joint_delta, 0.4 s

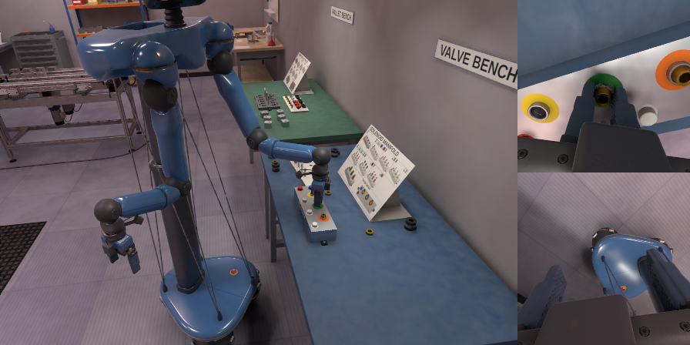R joints 97 -7 120 0 -113 0, 43 -514 113, 0 0 -100, -99 12 0, 94. L joints -15 24 74 0 -98 15, 566 87 80, 0 0 -100, 0 -100 0, 23. Torso joints 806. Base. Camera 798 -1105 959, -33 79 -52, 93 37 -3

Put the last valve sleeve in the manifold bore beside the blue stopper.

R501500500500500500500 L500499499500502501513 B500500500
